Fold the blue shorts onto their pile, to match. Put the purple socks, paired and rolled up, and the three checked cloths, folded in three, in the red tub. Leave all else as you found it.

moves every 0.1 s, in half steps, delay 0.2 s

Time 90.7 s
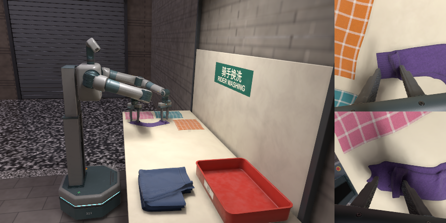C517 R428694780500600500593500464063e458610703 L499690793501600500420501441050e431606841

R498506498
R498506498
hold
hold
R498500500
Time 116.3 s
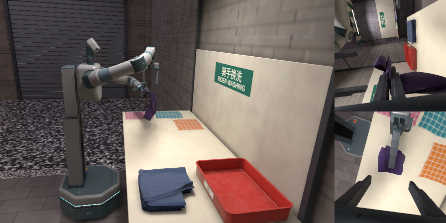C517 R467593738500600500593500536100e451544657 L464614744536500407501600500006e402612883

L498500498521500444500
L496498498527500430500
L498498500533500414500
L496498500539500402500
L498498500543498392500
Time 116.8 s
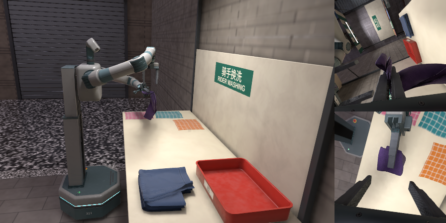C517 R467593738500600500593500536100e451544657 L464614744536500407534593513006e402612883

L498498498545498386500
L498498498545500384500
L498498498545500386500
L498498500543500390500
L498498500541500398500
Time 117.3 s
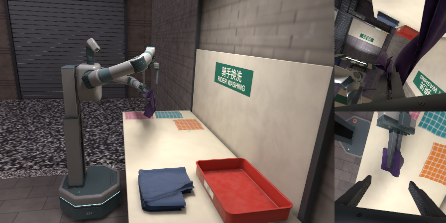C517 R467593738500600500593500536100e451544657 L464614744536500407586539534006e402612883

L496498500535500410500
L496498500531500422500
L496498500525500438500
L498498500520500452500
L498498500514500466500
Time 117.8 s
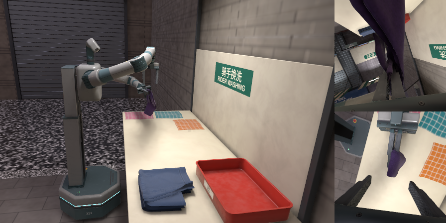C517 R467593738500600500593500536100e451544657 L464614744536500407589471535006e402611883

L498498498508500478500
hold
hold
hold
L498498500
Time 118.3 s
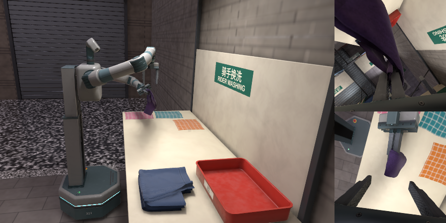C517 R467593738500600500593500536100e451544657 L464614744536500407581451532006e402611883

hold
hold
L500498502
hold
hold
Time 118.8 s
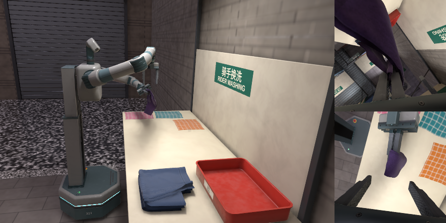C517 R467593738500600500593500536100e451544657 L464614744536500407581451532006e402611883

hold
hold
hold
hold
hold
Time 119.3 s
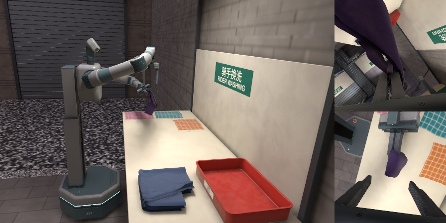C517 R467593738500600500593500536100e451544657 L465614744536500407581451532006e402611883

hold
hold
hold
hold
hold
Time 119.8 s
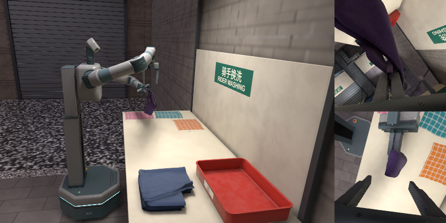C517 R467593738500600500593500536100e451544657 L465614744536500407581451532006e402611883

hold
L498498500502500494500
L498498500506500486500
L498500500510500474500
L496498498516500460500
L496498498521500446500
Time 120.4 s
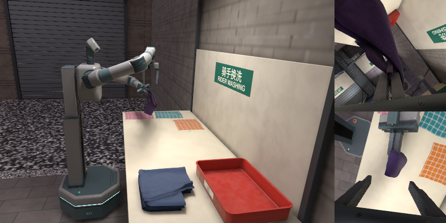C517 R467593738500600500593500536100e451544657 L465614744536500407579448531006e402611883

L496498498527500430500
L498498500533500416500
L498498500537500402500
L498498500541500392500
L498498500545500386500
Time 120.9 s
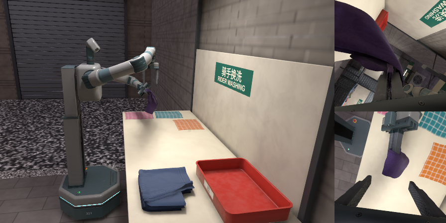C517 R467593738500600500593500536100e451544657 L465614744536500407544412517006e402611883

L498498498547498382500
L498498498547498384500
L498498498543500388500
L498498500541500396500
L498498500537500406500
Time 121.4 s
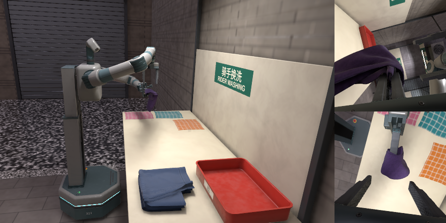C517 R467593738500600500593500536100e451544657 L465614744537500407475404490006e402610883

L496498500531500420500
L496498498525500436500
L496498498520500450500
L498498498514500464500
L498498498508500478500
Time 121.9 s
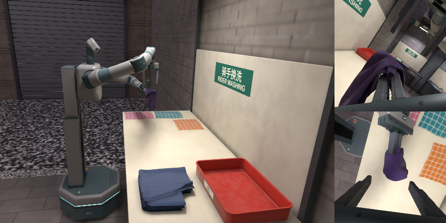C517 R467593738500600500593500536100e451544657 L465614744537500407427438471006e402610883

hold
L496498500502500496500
hold
hold
hold
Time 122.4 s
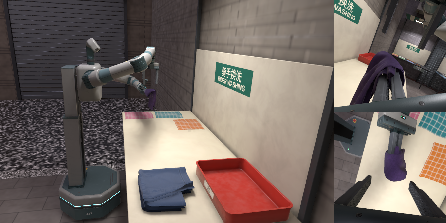C517 R467593738500600500593500536100e451544657 L465614744537500407420449469006e402610883

hold
hold
L498496496
hold
hold
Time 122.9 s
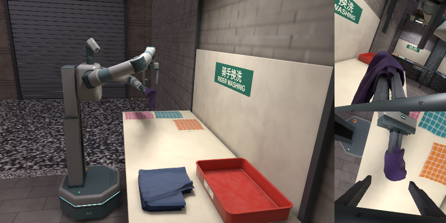C517 R467593738500600500593500536100e451544657 L465614744536500407420449469006e402610883

L496498498
hold
hold
hold
hold
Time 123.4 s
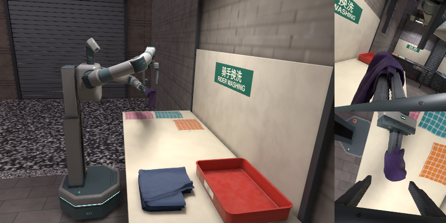C517 R467593738500600500593500536100e451544657 L465614744536500407420449469006e402609883

hold
L498496498500500498500
L496496498502500492500
L496496498508500480500
L496498498516500464500
L496498498523500444500
L496498498529500424500
L496496498535502408500
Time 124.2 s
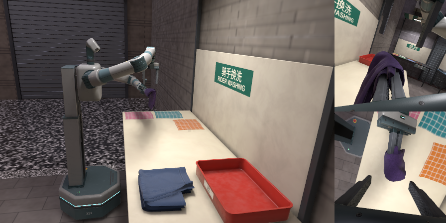C517 R467593738500600500593500536100e451544657 L464614744537500407415460467006e403609883

L496496498541500394500e498522496
L496498498545500386500
L494498498545500384500
L494498496545500386500e500514496
L496498496545500386500
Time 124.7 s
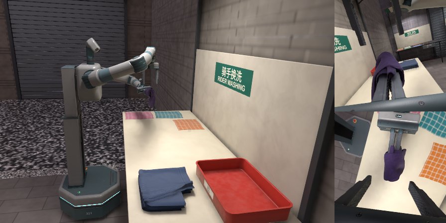C517 R467593738500600500593500536100e451544657 L464614744536500407414537466006e402609883

L496496496545500386500
L496496496543500390500
L494496496539500398500
L496496496533500414500
L496498498525498432500
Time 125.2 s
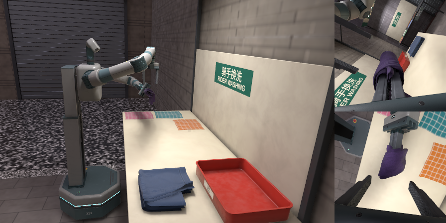C517 R467593738500600500593500536100e451544657 L465614744536500407460590485006e402612883

L496498498518498452500
L496498498512500472500
L498498498506500486500
L498498498
hold
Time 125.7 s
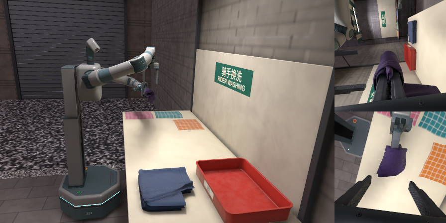C517 R467593738500600500593500536100e451544657 L464614744536500407498600499006e401613883

hold
hold
hold
hold
hold
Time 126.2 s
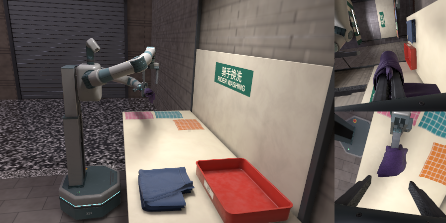C517 R467593738500600500593500536100e451544657 L465614744536500407499600499006e401613883

hold
hold
hold
hold
hold
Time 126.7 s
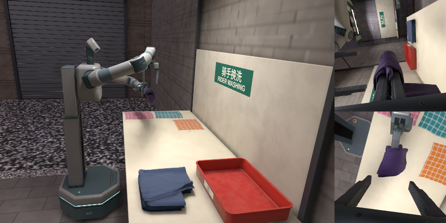C517 R467593738500600500593500536100e451544657 L465614744536500407499600499006e401613883

hold
hold
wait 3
L496498498502500494500
L496498498506500488500
L496498498510500476500
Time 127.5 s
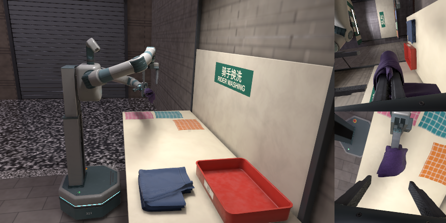C517 R467593738500600500593500536100e451544657 L465614744536500407499600499006e401613883

L496498498514500466500
L496498498520500452500
L498498498523500438500
L498498498529500424500
L498498500535500410500
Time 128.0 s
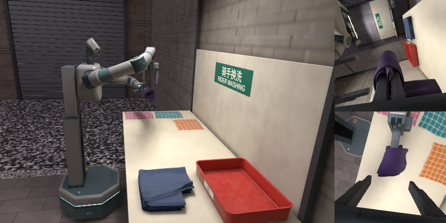C517 R467593738500600500593500536100e451544657 L465614744536500407524597509006e402613883

L496498500539500400500
L496498500543500390500
L496498498545500386500
L498498498547500382500
L498496498545500384500
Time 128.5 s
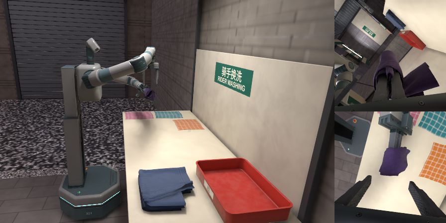C517 R467593738500600500593500536100e451544657 L465614744536500407578555530006e402612883

L498496500543500390500
L498498500539500398500
L498498500535498410500
L498498500531498422500
L496498498525498436500
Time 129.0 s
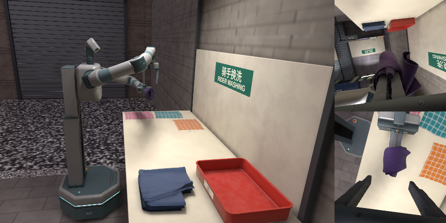C517 R467593738500600500593500536100e451544657 L465614744536500407591480535006e402612883

L496498498520500450500
L498498500514500464500
L498498500510500476500
hold
hold
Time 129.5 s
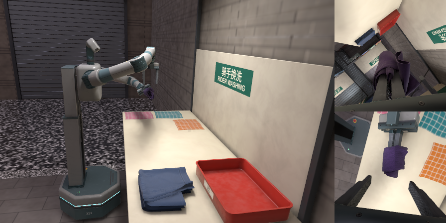C517 R467593738500600500593500536100e451544657 L464614744537500407579447531006e402612883

hold
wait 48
R496506504
R494516508500500498503
R490532516
R490542520500500500504
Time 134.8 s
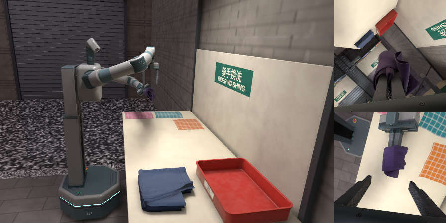C517 R467594739500600500593500536100e451544657 L464614744537500407577444530006e402612883

R488552522
R490556520
R492556512
R494556506
R496558502
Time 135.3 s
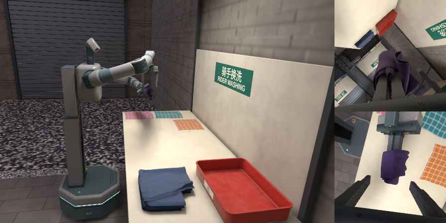C517 R465604743500600500593500536105e453549660 L465614744537500407577444530006e402612883

R498558500
R498560500
R498558500e508532498
R496554500e506526498
R498548500
